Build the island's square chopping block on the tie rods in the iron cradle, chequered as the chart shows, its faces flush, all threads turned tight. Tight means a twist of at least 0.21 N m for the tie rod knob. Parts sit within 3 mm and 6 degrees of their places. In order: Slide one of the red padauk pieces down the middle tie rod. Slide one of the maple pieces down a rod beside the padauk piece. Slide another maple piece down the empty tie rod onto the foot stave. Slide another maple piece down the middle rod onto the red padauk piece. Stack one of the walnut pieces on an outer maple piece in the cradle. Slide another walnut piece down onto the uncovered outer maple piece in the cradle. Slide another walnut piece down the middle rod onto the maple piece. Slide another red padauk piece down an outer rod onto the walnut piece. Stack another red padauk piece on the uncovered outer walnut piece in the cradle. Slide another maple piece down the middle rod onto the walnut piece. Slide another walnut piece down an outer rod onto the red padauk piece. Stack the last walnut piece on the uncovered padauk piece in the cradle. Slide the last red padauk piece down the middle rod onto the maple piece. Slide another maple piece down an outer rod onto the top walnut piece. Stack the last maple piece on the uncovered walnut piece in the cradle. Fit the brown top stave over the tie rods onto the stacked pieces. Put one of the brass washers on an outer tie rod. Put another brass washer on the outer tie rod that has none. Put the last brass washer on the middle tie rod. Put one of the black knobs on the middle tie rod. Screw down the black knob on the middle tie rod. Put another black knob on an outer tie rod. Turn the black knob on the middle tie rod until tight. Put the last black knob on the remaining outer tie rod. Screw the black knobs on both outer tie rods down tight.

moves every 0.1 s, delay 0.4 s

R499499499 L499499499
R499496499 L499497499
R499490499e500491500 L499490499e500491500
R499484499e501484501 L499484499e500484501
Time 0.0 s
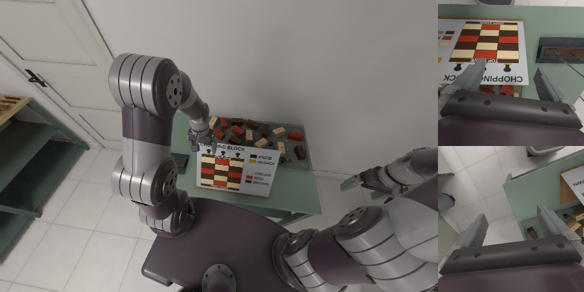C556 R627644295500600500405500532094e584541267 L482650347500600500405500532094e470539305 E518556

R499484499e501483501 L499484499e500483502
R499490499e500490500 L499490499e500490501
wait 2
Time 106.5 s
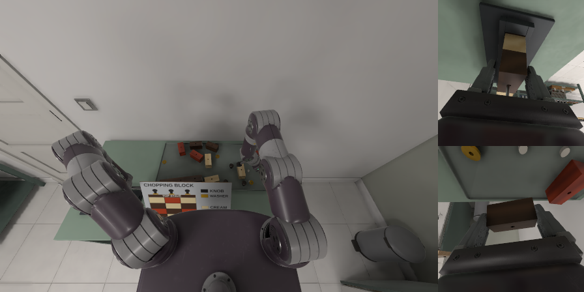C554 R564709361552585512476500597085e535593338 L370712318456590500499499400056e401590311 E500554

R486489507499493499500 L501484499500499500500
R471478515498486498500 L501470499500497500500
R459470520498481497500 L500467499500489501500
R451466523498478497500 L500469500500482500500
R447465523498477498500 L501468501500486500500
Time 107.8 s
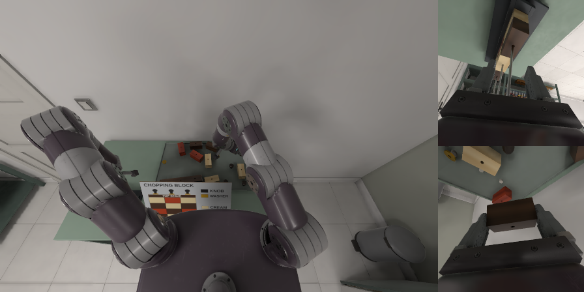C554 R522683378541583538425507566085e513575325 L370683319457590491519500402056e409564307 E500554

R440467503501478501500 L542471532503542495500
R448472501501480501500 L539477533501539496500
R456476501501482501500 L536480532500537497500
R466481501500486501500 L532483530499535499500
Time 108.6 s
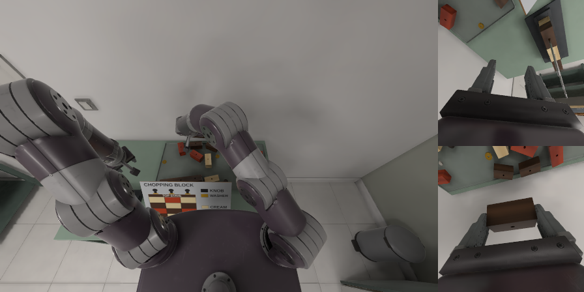C554 R471656384510583555401505510085e501565311 L399652337477592531426504433056e432538290 E500554

L505496503500505500500
hold
hold
R501499499
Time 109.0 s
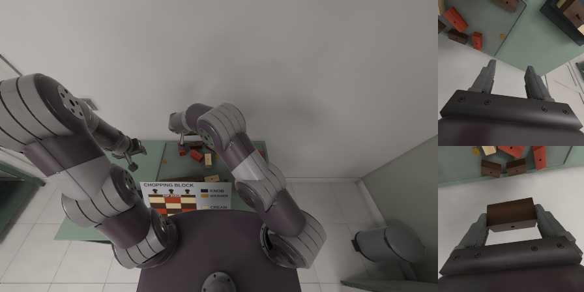C554 R464652384503582556400505500085e500565309 L408648347488593535405500467056e435537291 E500554

B499502500
B496507500
B493513500
B489520500
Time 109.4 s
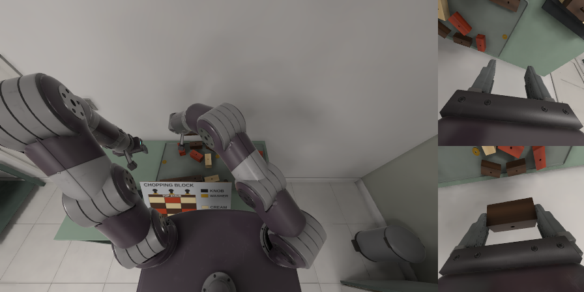C554 R464652384504582556400504500085e500565309 L409647348489593536404500472056e435537291 E500554

B485527499
B481533499
B478539499
B476544499
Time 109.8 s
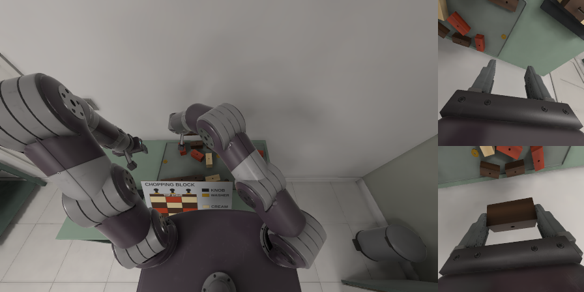C554 R463652384503583556400504500085e499565308 L409647347489593535404500472056e433537290 E500554

B474548499
B471552500
B469555499
B467558499
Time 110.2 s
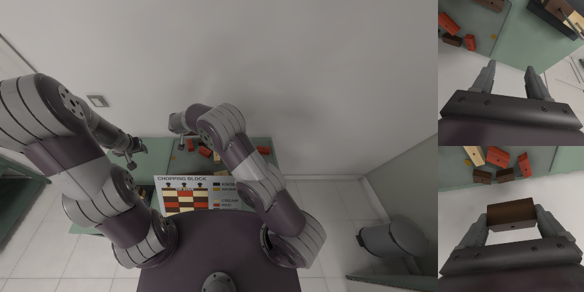C554 R463652384503582556400504500085e497565307 L409647347489593536404500471056e432537289 E500554

B466561499
B466562499
B466562499
B466561499
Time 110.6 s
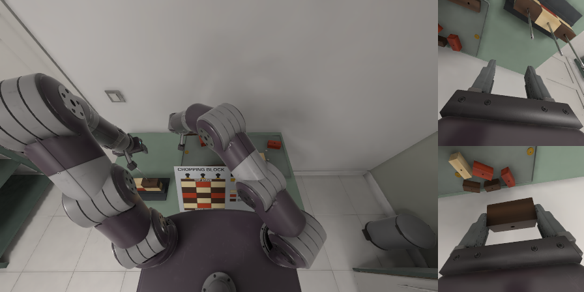C554 R464652384503583556400504500085e497565307 L409647347489593535404500472056e431537288 E500554

B466560499
B467559499
B469556499
B471553499
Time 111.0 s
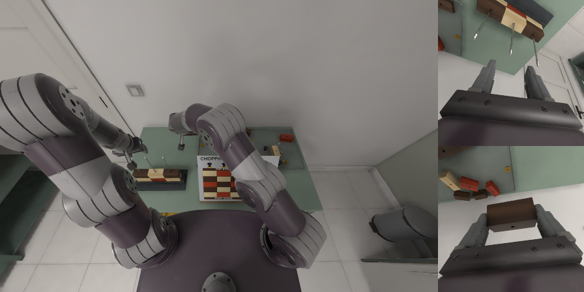C554 R464652384504582556400505500085e500565309 L409647348490593536404500472056e435537291 E500554

B473549499
B475544499
B478539500
B482533500
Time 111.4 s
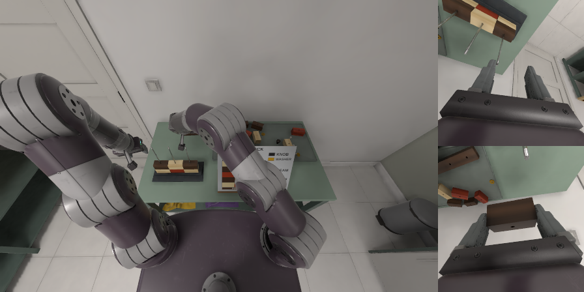C554 R464652384504582557400505500085e501565310 L410647348490593536404500472056e435537291 E500554

B485527499
B488520499
B492514500
B496508500
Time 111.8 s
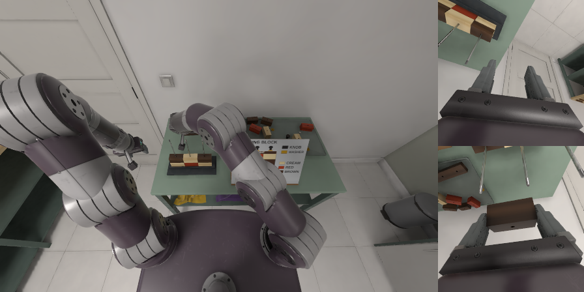C554 R465652385504582556400505500085e502565310 L410648348490593536404500472056e436537291 E500554

hold
hold
hold
hold
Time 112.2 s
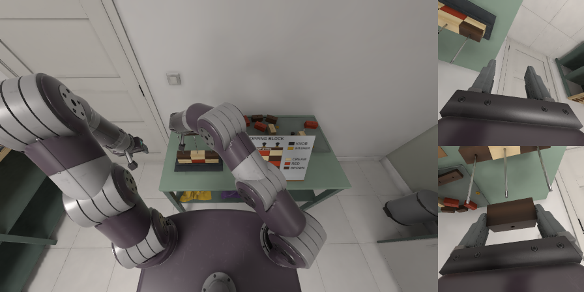C554 R465652385504582557400505500085e502565310 L410647348490593536404500472056e436537291 E500554

hold
hold
hold
hold
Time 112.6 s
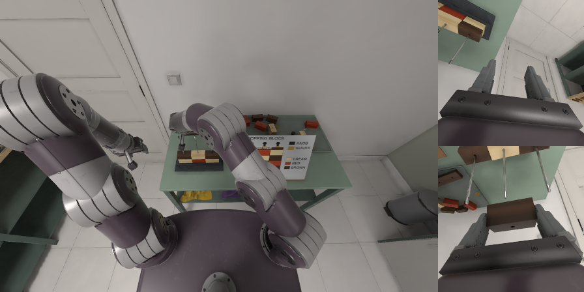C554 R464652384503583556400504500085e500565309 L410647348489593536404500472056e435537291 E500554

hold
hold
R503498498
R505498498
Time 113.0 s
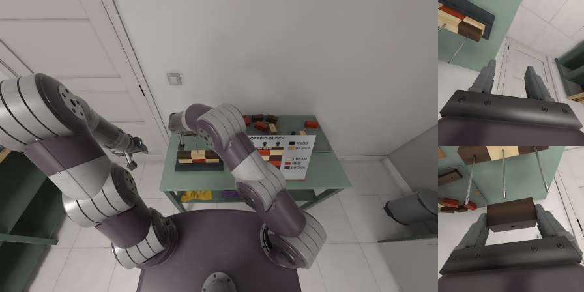C554 R464652384504582557400505500085e501565309 L409647348490593536404500472056e435537291 E500554

R508498498
R508498497
R507499496
R505499496
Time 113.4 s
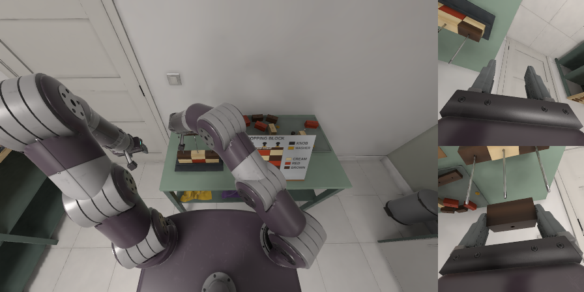C554 R464652384504582556400504500085e500565309 L409647348489593536404500472056e435537291 E500554

hold
hold
hold
R500505496501500501500
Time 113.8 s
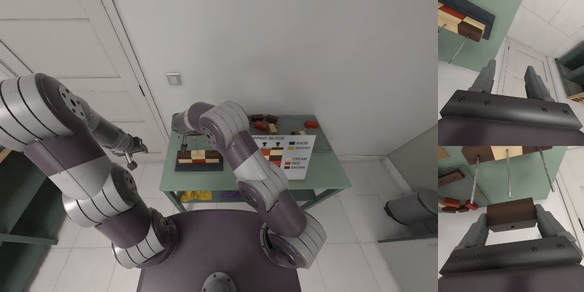C554 R467652383503582557400504500085e502563309 L409647348489593536404500472056e435537291 E500554

R499510494502499501500
R499508495
R500504497
R501504499
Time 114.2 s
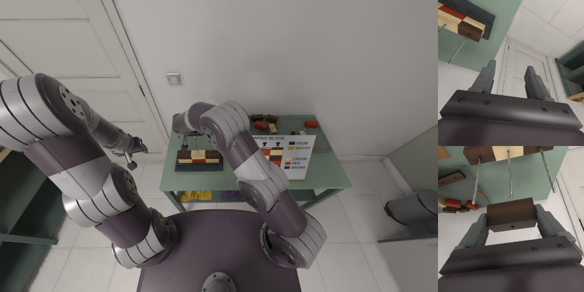C554 R467652383503582557400504500085e502563309 L409647348489593536404500472056e435537291 E500554

R501505499
R501503499
hold
hold
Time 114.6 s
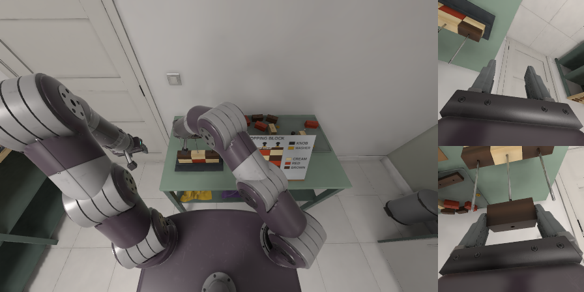C554 R466656382503582558400504499085e501564309 L409647348489593536404500472056e435537291 E500554

R501502497
R500505496
R501509497
R501514499
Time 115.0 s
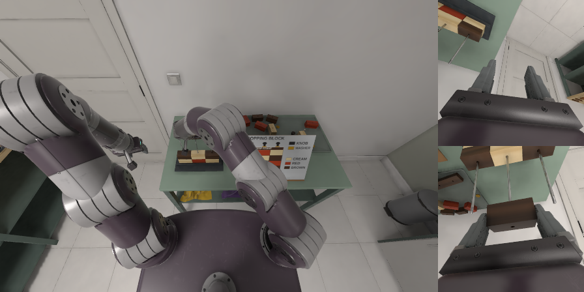C554 R466657382502582558400504499085e500565309 L409647348489593536404500472056e435537291 E500554

R502524500498500503500
R502532501496500504500
R502536500497500503500
R502538499
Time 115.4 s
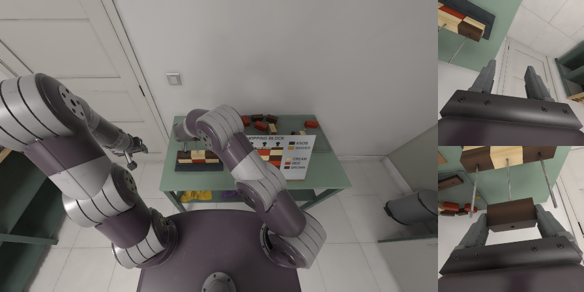C554 R466661381503582558400504499085e499566310 L409647348489593536404500472056e435537291 E500554

R502537499
R502536498
R501537498
R501536498
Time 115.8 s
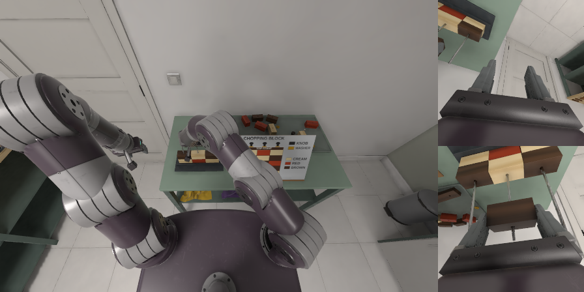C554 R467673382500584554400500499085e498574314 L409647348489593536404500472056e435537291 E500554

R501525499
R501512499501499501510
R501504498
R501500498500500500500
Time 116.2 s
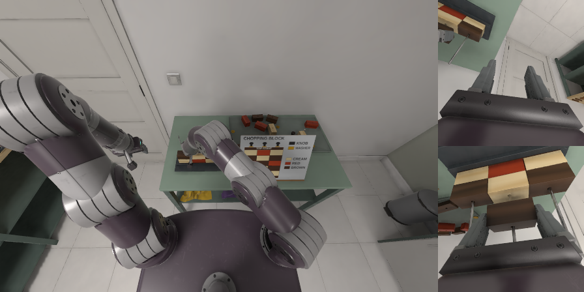C554 R467693382500584554400500499085e495587318 L409647348489593536404500472056e435537291 E500554

hold
hold
hold
R502487488
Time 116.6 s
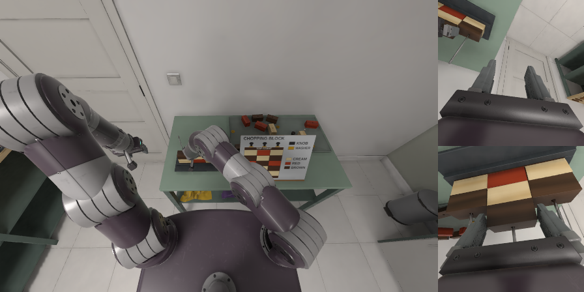C554 R467698382499584555400499499094e494594319 L409647348489593536404500472056e435537291 E500554

R502474477
R501468472
R499467471500500501462
R489463476498496506500
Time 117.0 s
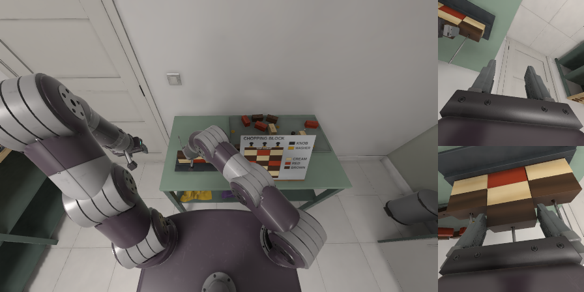C554 R467698382499584554400500499094e494594319 L409647348489593536404500472056e435537291 E500554

R478457483496492513500
R473449486494490517500
R474445486492489518500
R484457489494491514500
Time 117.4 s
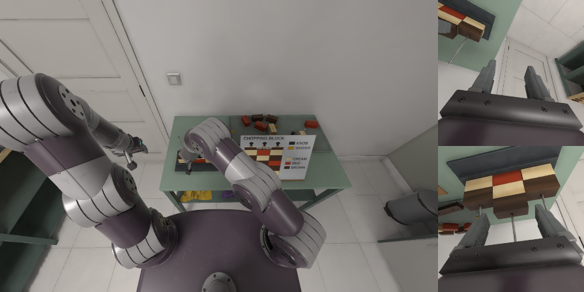C554 R465684370496584555400497498071e494579313 L409647348490593536404500472056e435537291 E500554

R495475493496495508500
R499484496497497505500
R501486496497498503500
R502485496497499503500
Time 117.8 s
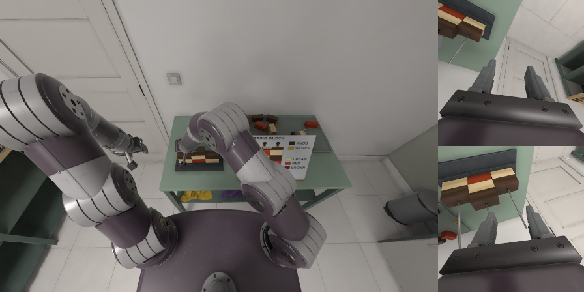C554 R454662364469584545405473484056e501562306 L409647348490593536404500472056e435537291 E500554

R502485496497498503500
R502485496497498502500
R502485496497498502500
R505481497497499503500 L505499501
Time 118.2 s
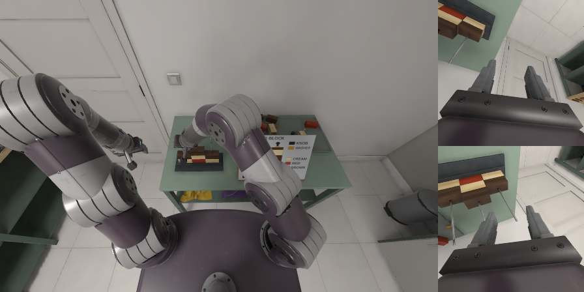C554 R453655363461583540408465482056e506556305 L409647348490593536404500472056e435537291 E500554

R519467499495500504500 L518501511499501498500
R536456502493502504500 L534503522498503496500
R552461508492506501500 L549503530497503496500
R560470515493510498500 L559502534497503497500
